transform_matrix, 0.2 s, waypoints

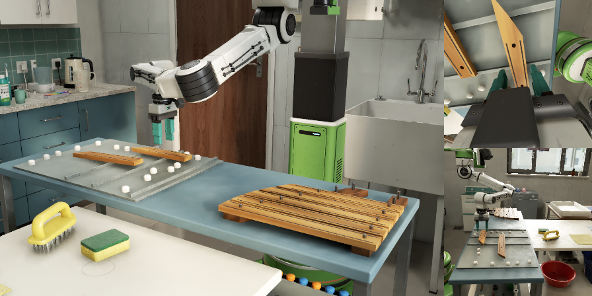R 487 -324 78, 0 0 -100, -100 0 0, 51. Base. Camera 1676 675 470, -81 -52 -27, -54 84 0
matrix: 0.003 -1.000 0.001 0.487 -1.000 -0.003 0.001 -0.324 -0.001 -0.001 -1.000 0.078; gripper: 0.051
base: 0.000 0.000 0.000

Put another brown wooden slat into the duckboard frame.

matrix: 0.003 -1.000 0.001 0.487 -1.000 -0.003 0.001 -0.324 -0.001 -0.001 -1.000 0.070
